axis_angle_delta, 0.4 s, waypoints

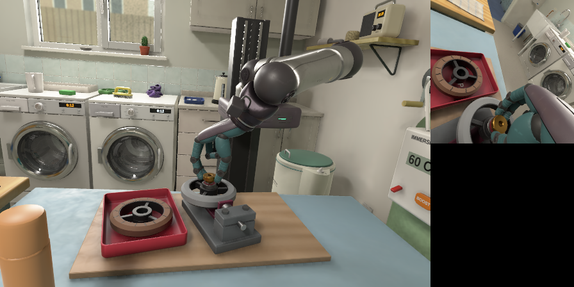R 537 -227 99, 1 0 -100, -63 -78 0, 22, tips 14 28 124, 23 65 125, 6 65 125, -10 40 62, -21 39 56. Camera 1079 -318 330, -95 17 -28, 16 99 7

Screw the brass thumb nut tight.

position: -0.2 0.0 -0.1; rotation: 0.00 0.00 -1.00 59.4; gripper: 0.7; thumb: 0.2 1.5 -0.4; index: -0.1 -0.6 -0.2; middle: 0.0 -0.7 -0.2; ring: 0.0 0.1 -0.4; little: 0.0 0.1 -0.3
